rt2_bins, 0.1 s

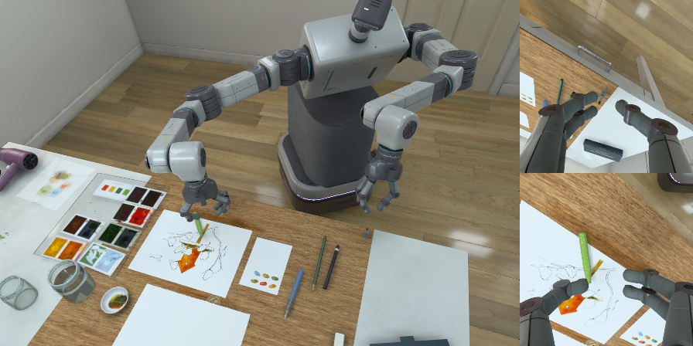R 658 -635 56, 0 0 -100, -9 100 0, 42, tips 0 -31 130, 12 28 130, -12 28 130. L 781 -192 85, 27 -24 -93, 14 97 -21, 24, tips 0 21 145, 12 -20 147, -12 -20 147. Camera 1287 -560 873, -67 10 -74, 23 97 -8

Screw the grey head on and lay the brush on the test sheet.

0 125 121 125 128 128 128 166 128 128 128 128 128 128 128 128 128 134 124 126 134 120 105 204 128 128 128 128 128 128 128 128 128
